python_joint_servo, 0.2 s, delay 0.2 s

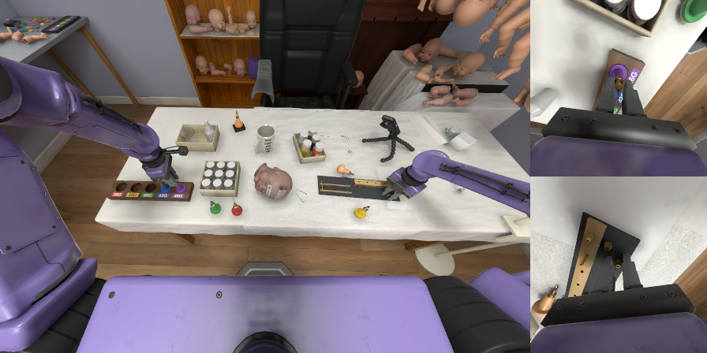R joints 138 76 12 98 -64 -69 -88, 426 -490 20, -1 0 -100, -87 -50 1, 18. L joints 142 9 -11 112 9 -35 95, 453 339 90, 0 0 -100, -99 -17 0, 18. Torso joints 700. Base. Head 0 58. Camera 119 0 651, 53 0 -85, 0 -100 0
right.servo_j([2.409, 1.329, 0.207, 1.719, -1.123, -1.200, -1.535])
right.gripper.move(0.018)
left.servo_j([2.487, 0.151, -0.186, 1.953, 0.154, -0.606, 1.655])
left.gripper.move(0.018)
torso.move(0.700)
base.move(0.000, 0.000, 0.000)
head.move(-0.001, 1.013)

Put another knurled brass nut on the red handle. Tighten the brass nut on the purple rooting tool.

right.servo_j([2.420, 1.340, 0.201, 1.726, -1.139, -1.195, -1.531])
right.gripper.move(0.000)
left.servo_j([2.459, 0.029, -0.251, 1.957, 0.435, -0.613, 2.142])
head.move(-0.002, 1.011)
